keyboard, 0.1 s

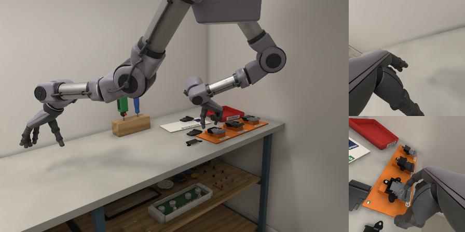R 154 418 1232, -4 100 6, 86 0 51, 40, tips 15 9 125, 24 84 126, 5 43 74, -11 40 66, -27 38 60. L -473 369 938, 0 100 0, 98 0 -18, 96, tips 15 12 123, 26 -105 124, 5 -106 125, -16 -106 122, -40 -102 103. Base. Camera 1298, -1 29 96, 100 3 0

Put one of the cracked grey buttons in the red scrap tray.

R> d17 f1 w5 k1 l1
